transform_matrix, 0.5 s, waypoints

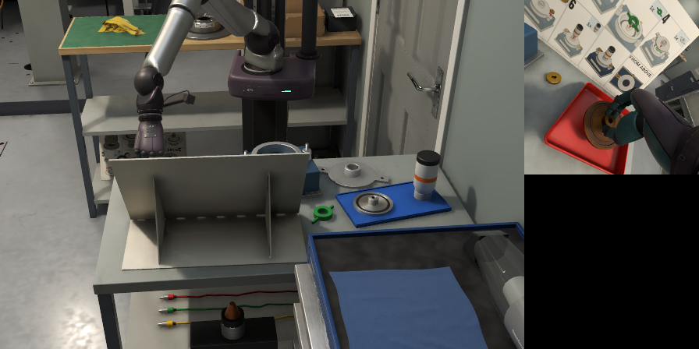R 689 -215 65, 0 -1 -100, 98 17 0, 17, tips 15 30 124, 24 62 125, 6 63 125, -10 42 56, -22 41 51. Base. Camera 2093 168 958, -84 -7 -53, -8 100 0
matrix: -0.175 0.985 0.003 0.689 0.985 0.175 -0.005 -0.215 -0.005 0.002 -1.000 0.065; gripper: 0.017; thumb: 0.015 0.030 0.124; index: 0.024 0.062 0.125; middle: 0.006 0.063 0.125; ring: -0.010 0.042 0.056; little: -0.022 0.041 0.051
base: 0.000 0.000 0.000

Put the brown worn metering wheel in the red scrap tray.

matrix: -0.175 0.985 0.004 0.689 0.984 0.175 -0.011 -0.213 -0.011 0.002 -1.000 0.030; gripper: 0.002; thumb: 0.017 0.051 0.117; index: 0.022 0.051 0.121; middle: 0.006 0.053 0.121; little: -0.021 0.041 0.052
base: 0.000 0.000 0.001
